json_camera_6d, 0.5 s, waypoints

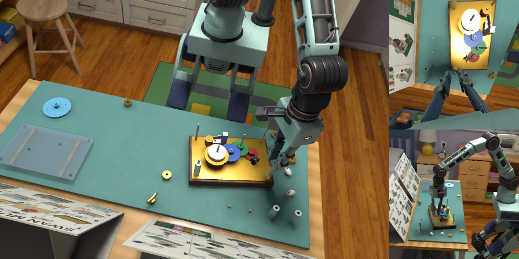R 208 75 775, -8 62 78, -25 -77 59, 22. Base. Camera 772, 9 -61 -79
{"arm": {"position": [0.208, 0.075, 0.775], "rotation": [-0.964, 0.150, -0.219, -0.253, -0.768, 0.588], "gripper": 0.022}, "base": [0.000, 0.000, 0.000]}

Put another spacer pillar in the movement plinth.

{"arm": {"position": [0.210, 0.134, 0.722], "rotation": [-0.964, 0.148, -0.222, -0.253, -0.773, 0.582], "gripper": 0.029}, "base": [0.000, 0.000, 0.000]}
